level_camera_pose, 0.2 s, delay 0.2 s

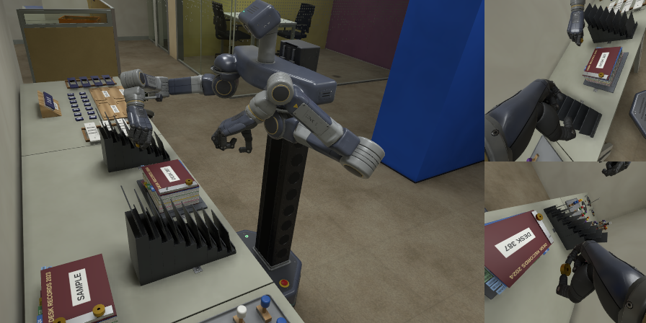R -326 588 1092, -26 94 -22, 66 1 -75, 11, tips 17 28 107, 17 64 108, 6 44 66, -10 41 59, -22 41 54. L 1 479 889, 0 100 0, 99 0 -12, 23, tips 17 -20 106, 17 -73 108, 6 -43 74, -10 -40 66, -21 -39 60. Base. Camera 795, 3 49 87, 100 -6 0
R419647523474594478566501425011t500500500i500500500m500500500r500500500l500500500 L500620472500600500599500488023t500500500i500500500m500500500r500500500l500500500 B500500500

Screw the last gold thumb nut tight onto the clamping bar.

R437654508480594473581500442008t500501499i501496498 Lt499500500m500500499
